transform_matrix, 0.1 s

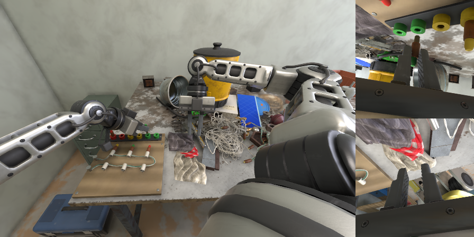R 297 -336 92, -27 33 -91, -77 -64 0, 20. L 473 -242 62, 9 -70 -70, 99 12 0, 11. Camera 102 -62 383, 58 -57 -58, -70 -71 0
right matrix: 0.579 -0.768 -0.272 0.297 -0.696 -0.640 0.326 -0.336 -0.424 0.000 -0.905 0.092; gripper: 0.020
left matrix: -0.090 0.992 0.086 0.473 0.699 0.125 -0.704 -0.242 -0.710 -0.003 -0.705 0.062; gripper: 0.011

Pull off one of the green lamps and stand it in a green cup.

right matrix: 0.581 -0.767 -0.271 0.298 -0.694 -0.641 0.327 -0.336 -0.424 -0.002 -0.905 0.092
left matrix: -0.090 0.992 0.087 0.473 0.699 0.125 -0.704 -0.241 -0.709 -0.003 -0.705 0.058; gripper: 0.000
